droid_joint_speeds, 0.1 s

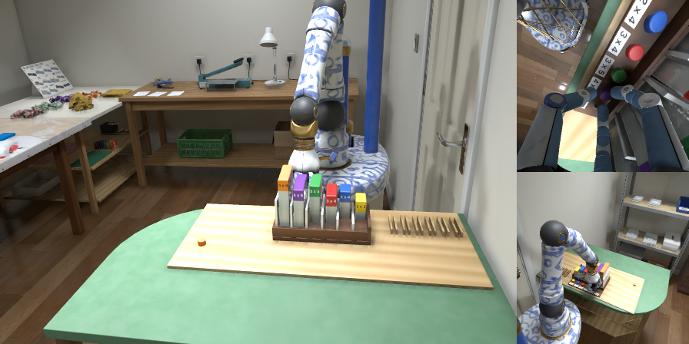R joints -17 7 -29 139 9 29 -19, 370 -54 52, 11 0 -99, 99 0 11, 25, tips 0 -19 146, 18 11 147, -18 11 147. Torso joints 515. Base. Camera 1473 51 596, -91 -19 -38, -18 98 -5

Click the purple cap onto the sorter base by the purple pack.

[0.00, -0.06, 0.01, 0.02, 0.01, -0.08, -0.01, 0.88, 0.000, 0.000, 0.000, -0.011, -0.009, 0.002, 0.014, -0.008, 0.004, 0.000, 0.000, 0.000, 0.00]
